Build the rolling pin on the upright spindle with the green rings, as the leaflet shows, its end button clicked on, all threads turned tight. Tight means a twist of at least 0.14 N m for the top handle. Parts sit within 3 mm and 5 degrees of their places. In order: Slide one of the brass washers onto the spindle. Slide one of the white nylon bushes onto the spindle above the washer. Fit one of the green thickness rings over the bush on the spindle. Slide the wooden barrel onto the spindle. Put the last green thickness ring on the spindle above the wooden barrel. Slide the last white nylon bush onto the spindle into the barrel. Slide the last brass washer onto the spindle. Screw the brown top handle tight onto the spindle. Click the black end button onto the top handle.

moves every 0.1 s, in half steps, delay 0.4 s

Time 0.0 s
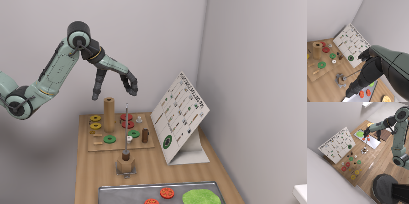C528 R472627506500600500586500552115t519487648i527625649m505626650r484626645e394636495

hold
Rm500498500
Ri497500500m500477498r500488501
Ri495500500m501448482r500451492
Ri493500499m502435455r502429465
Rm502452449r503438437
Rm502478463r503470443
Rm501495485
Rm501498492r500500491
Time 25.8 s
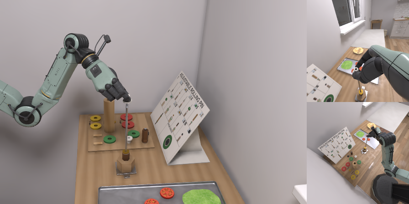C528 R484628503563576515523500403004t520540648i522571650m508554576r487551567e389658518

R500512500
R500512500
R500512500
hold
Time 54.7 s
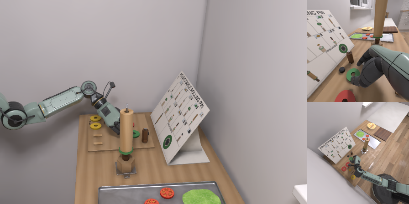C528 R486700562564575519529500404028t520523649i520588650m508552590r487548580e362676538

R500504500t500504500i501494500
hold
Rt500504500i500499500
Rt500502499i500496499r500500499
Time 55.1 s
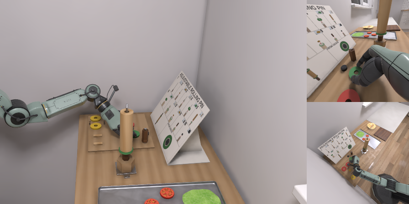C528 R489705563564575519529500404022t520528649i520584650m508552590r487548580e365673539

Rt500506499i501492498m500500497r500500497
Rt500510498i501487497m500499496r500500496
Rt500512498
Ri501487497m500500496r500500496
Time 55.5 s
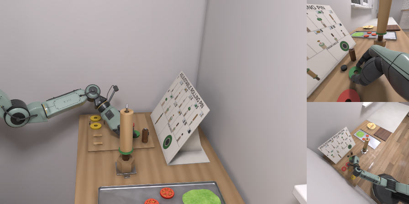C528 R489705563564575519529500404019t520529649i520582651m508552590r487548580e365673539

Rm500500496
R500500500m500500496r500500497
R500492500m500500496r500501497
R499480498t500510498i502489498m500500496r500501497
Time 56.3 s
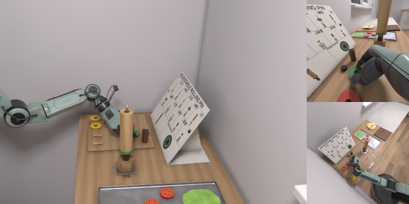C528 R489704563564575519529500404019t520528649i520581650m508552581r487549572e365673539

R495412455500498500500t501508498i501493498m500501500
R495412453t501509498i501492498m500501499r500501499
R494412451t500510498i501490498
R494410451t500511498i501489497m500501498r500501498
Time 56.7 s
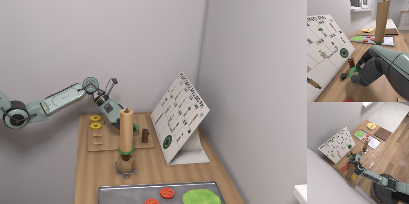C528 R488691557564575519529500404020t519528649i520581650m508553578r487550570e365674537

R493412453500498500500t501512498i502488497
R492412452i502488497
R493412449
R494412446500500500500t501511498i501490498
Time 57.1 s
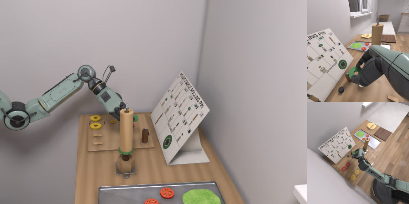C528 R486671547564574520530500405020t519528649i520581650m508554577r487551569e368673534

R494414446500498500500t501510498i501491498
R494418445t500506499i500495499
R494422440m500499502r500500501
R495428438r500499502
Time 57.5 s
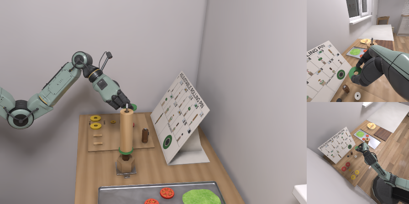C528 R485652536564574521531500405021t519528649i521581650m508554576r487551568e373670531

R496442435500498500500m500499503
R498460434
R501480437
R503496441
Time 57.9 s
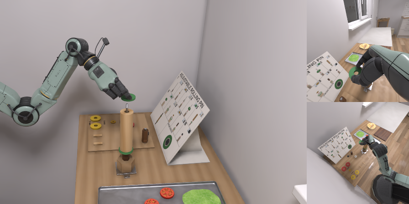C528 R483634523563574521532500405020t519528649i520581650m508554577r487551568e382663527

R503504452
R501508465
R500506483
hold
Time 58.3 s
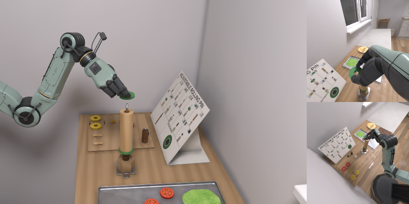C528 R483627509563574522533500406020t519528649i520581650m508553579r487550570e387659519

hold
hold
R500500500
R499502498
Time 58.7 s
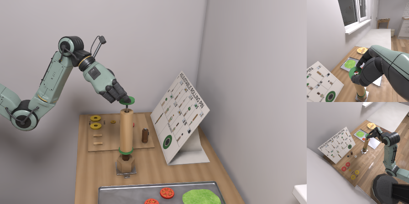C528 R483628502563574522533500406020t519528649i520581650m508553579r487550570e387660514

R501502497
R501504497
R500506500
R500514500
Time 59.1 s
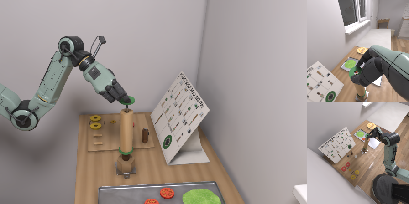C528 R483628502563574522533500406020t519528649i520581650m508553579r487550570e387660514

R500526500
R500532500
R498528501
R498522501
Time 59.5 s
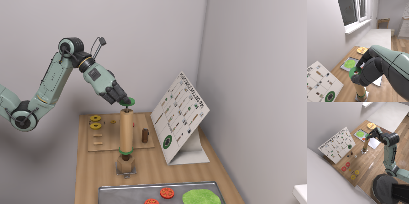C528 R484630502563574522533500406020t519528649i520581650m508553579r487550570e386661514

R500518500
R500514500
hold
hold
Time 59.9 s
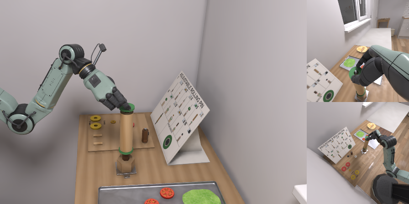C528 R483636502563574522533500406020t519528649i520581650m508553579r487550570e383664514

hold
R500500500
hold
R500504500
R500506500m500500501r500500501
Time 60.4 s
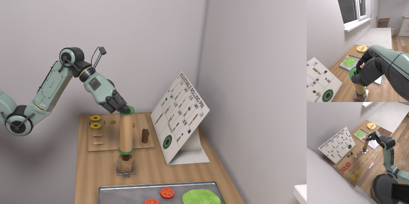C528 R483638502563574522533500406020t519528649i520581650m508553579r487550570e381666514

Rt501503499i501498499m500500502r500499503
Rt500498500i500504500m500499506r500499506
Rt500495500i499508500m500500505r500499507
Rt500494500i499509500r500499507
Rt500494500i499505500m500500503
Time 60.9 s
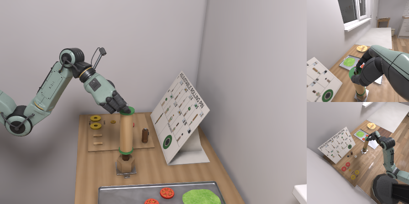C528 R484639502563574522533500406020t519528649i520581650m508553579r487550570e381667514

Rm500500503
Rm500500505
Rt500501500m500500503
Rt500501500
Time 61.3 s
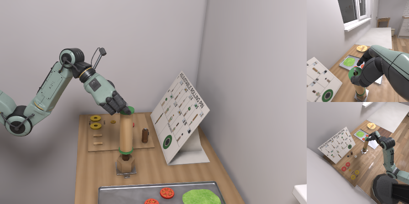C528 R484639502563574522533500406028t520524649i520589650m508553585r487549578e381667514

hold
hold
Rt499500500
R495496498
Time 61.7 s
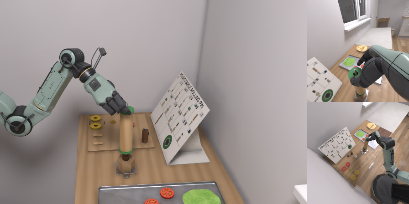C528 R484639502563574522533500406030t520522649i519590650m508552589r487549579e381667514

R485490495
R480484493
R478484493
R483488494
hold
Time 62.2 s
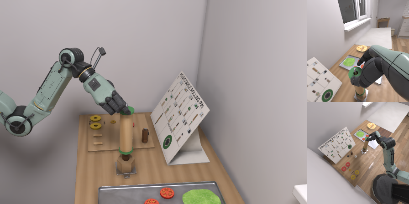C528 R483638502563574522533500405029t519523649i519590650m508552589r487549579e381667514

hold
hold
hold
hold
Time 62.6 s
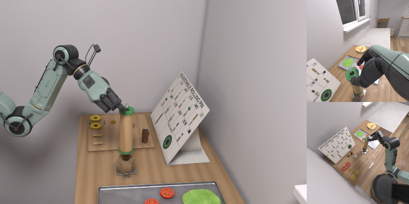C528 R479636500563574522533500406029t519523649i519590650m508552589r487549579e381667513

Rt500498500i500502500
Rt500490502i499512502
Rt501479502i500524501
Rt501475500i501526499
Rt501476497i501523496
Rt500483497
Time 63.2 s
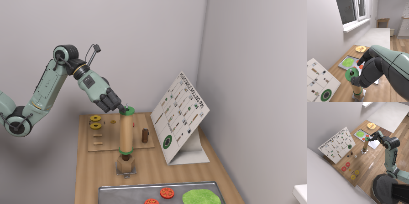C528 R479636500563574522533500406030t519522649i519590650m508552589r487549579e381667513

hold
hold
hold
hold
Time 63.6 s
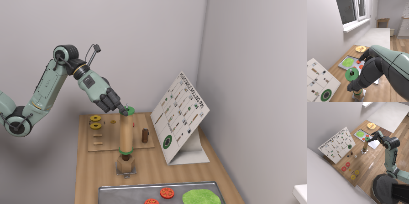C528 R479636500563574522533500406069t520497649i520618650m508552589r487549579e381667513

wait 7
R485506506t500503501i500490502
R468518512500498500500t500506501i500487502
R454538524t500509501i500485501
R450554537500498500500t500511500i500488500
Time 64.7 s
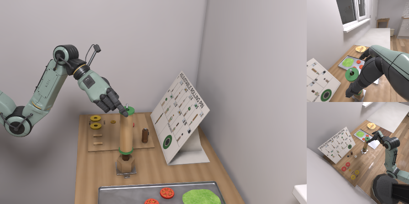C528 R479636500563574522533500406082t520487647i519625648m508552589r487549579e381667513

R459570548500498500500t500511500i500489499
R470582557t500511500i500490494
R486584563500498500500t500510500i501489488
R497584565500494500500t500510497i502490484
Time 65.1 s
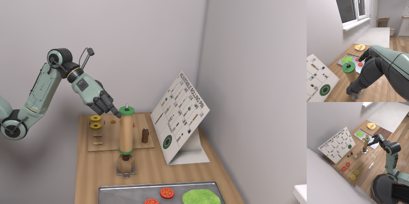C528 R471642504563574523534500406067t520495649i520610650m508552589r487549579e375672514

R510584565500490500500t500511490i502491487
R522582562500488500500t501511483i501497492
R532582556500484500500t502509483i501497497
R537580552500482500500t501504490i500498499
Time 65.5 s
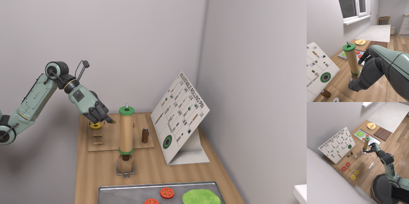C528 R466659517563574523535500406047t520508649i520595641m508552589r487549579e360682519

R537576546502484499500t501504495
R533568541502486499500t500504499
R528558534500488500500
R522548528500492500500t499499501i500498499
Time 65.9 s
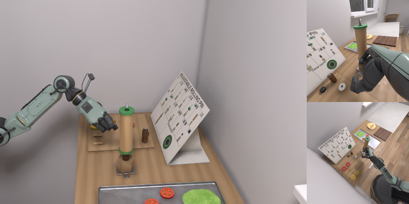C528 R471678531560575529545499411030t522522631i522588630m508552589r487549579e352685520

R518538523502496499500t500498500i500499500
R514530518502498499500t501500499
R508516510t501502499i500501500
Ri500501500
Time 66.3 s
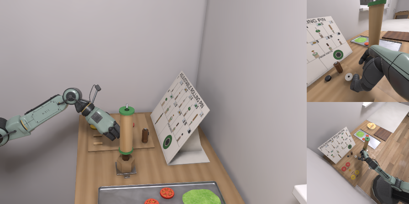C528 R478692540556575535553500415025t522526629i522587630m508552589r487549579e350686521

hold
hold
R513508506
R525518514
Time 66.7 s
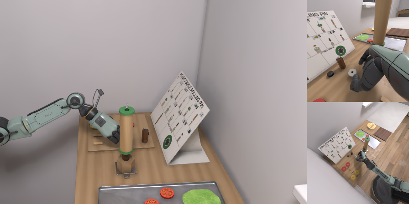C528 R480698543556574536554500416025t522526629i522586630m508552589r487549579e351686522

R528524517
R525524516t500502500i500499500
R515520511t500505500i500495500
R504518505
R500510500i501495500
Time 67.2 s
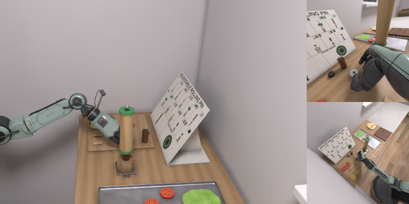C528 R483699544556574536554500416024t522526629i522587630m508552589r487549579e353685522

Rt500502500i501495500
Ri501495500
R500500500t500497500i500496500
Rt500498500i499500500
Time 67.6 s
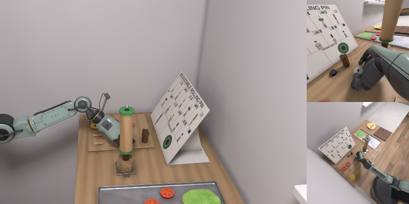C528 R487704547556574536554500416019t522530629i523583630m508552589r487549579e355683524

Rt500502499i500499499
Rt500506499i500497499m500500497r500500497
Rt501507498i501495498m500499496r500500496
Rt500501500i500499500m499500500r500500501
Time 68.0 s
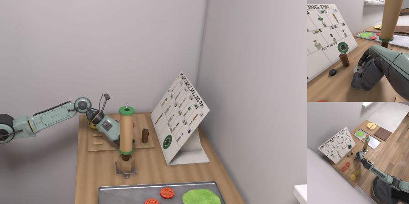C528 R487705547556574536554500416015t522531629i524578630m508552589r487549579e355683524

Rt500502499i501496499m499500500r500500501
R500498500t500505498i501494498m500501497r500501497
R500486500m500500496r500500496
R500472500t500506497i501492497m501500496
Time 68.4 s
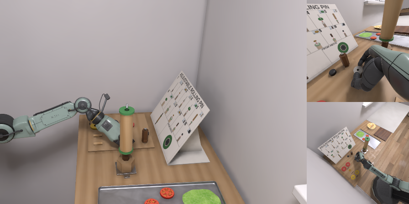C528 R487705547556574536554500416015t522532629i523578630m508552587r487549577e355683524

R500462500t500506498m500500496r500500497
R502456499r500500497
R500438496m500500496r500501497
R499422492500502500500t500506497i501493497m500500496r500501497
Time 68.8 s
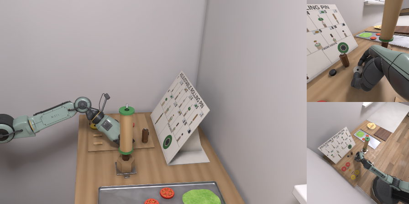C528 R486704547556574536554500416014t523532629i523578631m508553584r487549575e355683524

R499406486500504500500
R498398479500506500500m500501497r500501497
R498396473498506501500
R501396470498506501500
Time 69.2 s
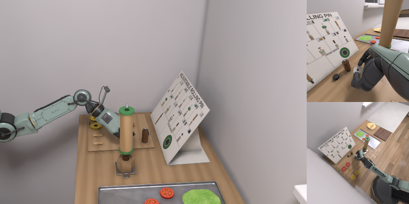C528 R487693546556574536554500416014t523532630i523578631m508553580r487549572e358682524

R501396465500508500500r500501499
R499398460500508500500
R500402455500508500500
R500406451501508502500
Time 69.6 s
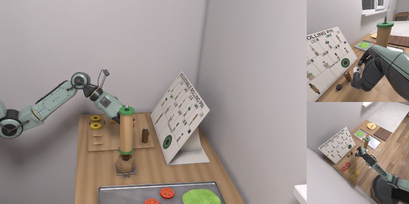C528 R486671542558574534551500414015t523532629i523578631m508553576r487550568e365678526

R500410444501508502500
R501418437498508501500
R500434434498506501500
R499450432500506500500
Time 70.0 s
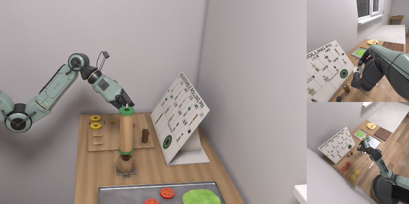C528 R486649533560574531546500411015t523532629i523578631m508553576r487551568e375670526

R500470434500506500500
R500488438
R499498449500502500500
R498504462499502498500
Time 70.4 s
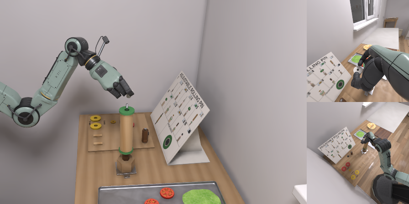C528 R486631520561575527541500409015t523532629i523578631m508553576r487551568e385661522

R498504479
hold
hold
R500506500
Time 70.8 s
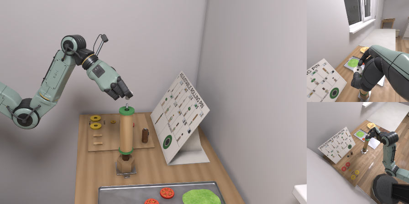C528 R486628506561575526539500408015t523532629i523578631m508553576r487551568e388659515

R499510498
R499512498
R498512501
R498512501
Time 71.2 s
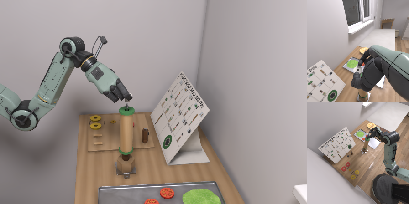C528 R486628503562574525538500407015t523532629i523578631m508553576r487551568e387660513

R500512500
hold
hold
hold
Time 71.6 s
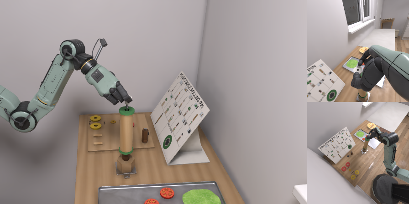C528 R486631503562574525538500407015t523532629i523578631m508553576r487551568e386661513

R500512500
R500522500
R500522500
R500518500
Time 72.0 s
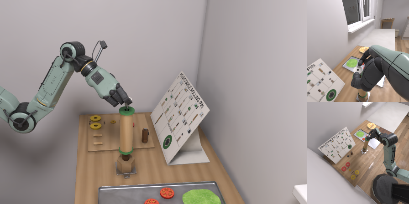C528 R486632503562574525538500407015t523532629i523578631m508553576r487551568e385662513

R498516501
R498516501
R500514500
R500512500
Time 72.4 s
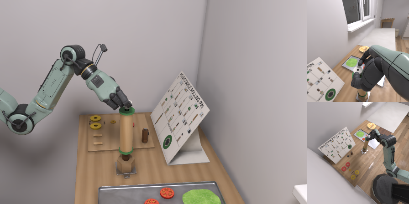C528 R486636503562574525538499407015t523532629i523578631m508553576r487551568e383664513

R500508500
hold
hold
hold
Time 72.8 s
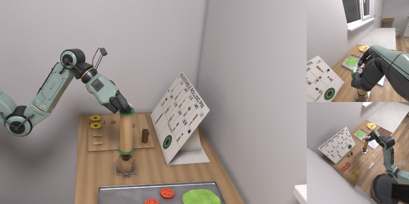C528 R486639503562574525538499407015t523532629i523578631m508553576r487551568e381666513

R500506500
R500512500t499504498i501494498
R500510500t500501499i501498499
Rt500499500i500501500
hold
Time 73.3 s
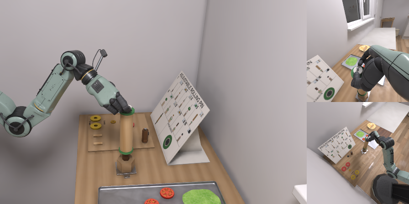C528 R486640503562574525538500407015t523532629i523578631m508553576r487551568e380667513

Rt500498500i499501500
Rt500497500i499504500m500499503r500499503
Rt500494500i499507499m500500507r500499506
Rt500496499m500500507r500499506
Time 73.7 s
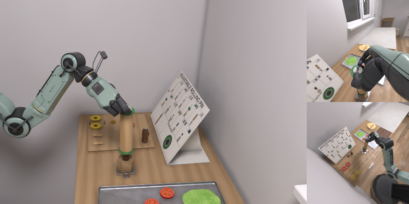C528 R486642503562574525538500407015t523532629i524578631m508553576r487551568e379668513

Rm500500507r500499507
Ri500501500m500500507r500499506
Rr500498505
Rm500500504r500499503
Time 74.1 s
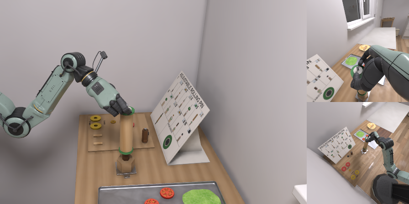C528 R486642503562574525538500407020t522528629i523582631m508553579r487550570e379668513

hold
hold
R485490495
R471480492t500502500i500499500
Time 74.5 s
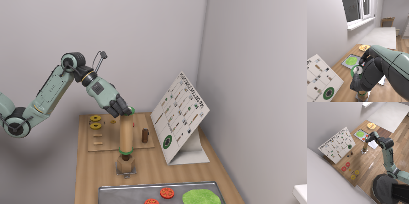C528 R486642503562574525538500407024t522526628i522586630m508553588r487549578e379668513

R462480496501500502500t500501500
R455486507t500503499i500497499m500500498r500500498
R449500528499496503500t500500501i500500501m499500500r500500501
R443514552497494503500t500502500i500498500m500500499r500500499
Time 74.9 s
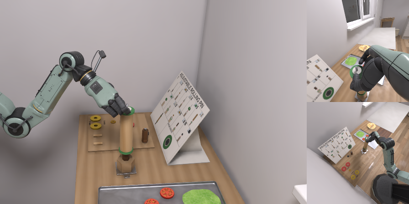C528 R484641502562574525538499407024t522526628i522586630m508553589r487548580e379668512

R446532570498492505500t500500501i500500501m500500501r500500501
R454544580498492505500
R465554582496492506500
R474560583496490506500
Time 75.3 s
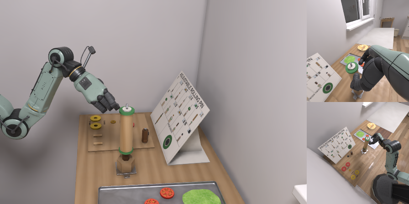C528 R473639506561575526539500408021t522528628i523584630m508553589r487548579e377670513

R485564583498490507500
R491564581498490507500
R495566581498488505500
R499568580498488505500
